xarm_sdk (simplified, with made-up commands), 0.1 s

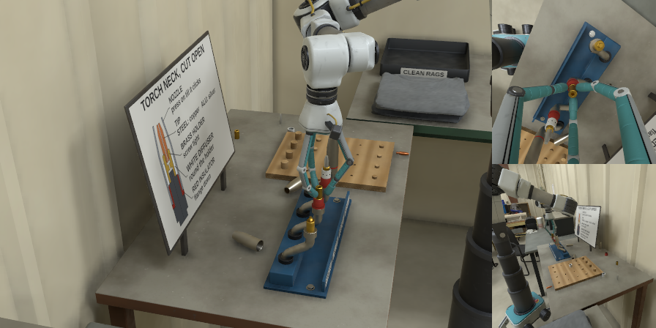R 426 -51 167, 1 0 -100, 87 -49 1, 19, tips 0 -19 199, 13 3 199, -14 6 199. Base. Camera 831 1052 869, -20 -86 -48, -97 24 -2
arm.set_servo_cartesian([425.7, -51.3, 166.6, 179.6, 0.1, 60.8])
arm.set_gripper_position(92)
arm.move_thumb(0.0, -19.2, 198.5)
arm.move_index(12.5, 3.5, 199.3)
arm.move_middle(-14.0, 6.4, 199.1)
base.move(0.0, 0.0, 0.0)

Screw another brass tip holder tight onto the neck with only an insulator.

arm.set_servo_cartesian([428.0, -51.0, 166.6, 179.8, 0.5, 82.3])
arm.set_gripper_position(73)
arm.move_thumb(0.0, -20.2, 198.5)
arm.move_index(11.5, 4.5, 199.3)
arm.move_middle(-13.0, 7.4, 199.1)
base.move(0.1, 0.1, 0.0)
